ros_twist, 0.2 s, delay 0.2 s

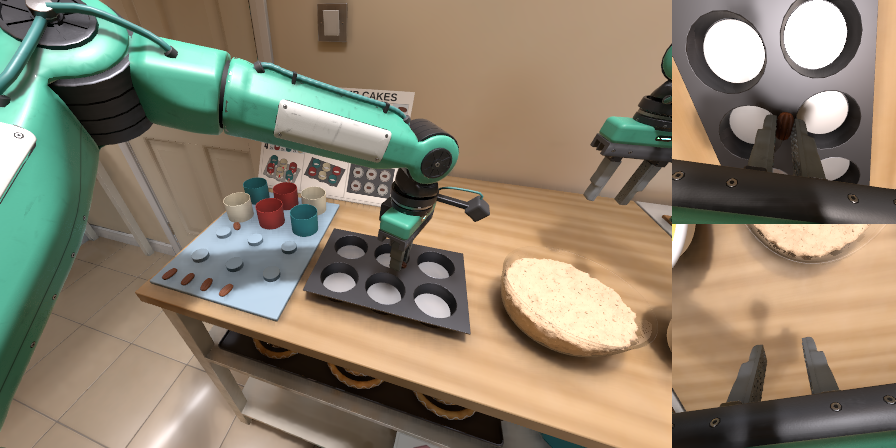R 521 -483 1013, 0 0 -100, 32 95 0, 36. L 480 -128 903, -1 1 -100, -77 63 2, 16. Base. Head -1 38. Camera 141 -4 1255, 79 -2 -62, -2 -100 0

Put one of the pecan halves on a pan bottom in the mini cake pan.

right_twist: {linear: {x: 0.000, y: 0.000, z: 0.000}, angular: {x: 0.00, y: 0.00, z: 0.00}}
right_gripper: {position: 0.036}
left_twist: {linear: {x: 0.026, y: -0.139, z: -0.018}, angular: {x: -0.01, y: -0.01, z: 0.64}}
left_gripper: {position: 0.013}
cmd_vel: {linear: {x: 0.000, y: 0.000}, angular: {z: 0.00}}
head: {pan: 0.00, tilt: 0.00}
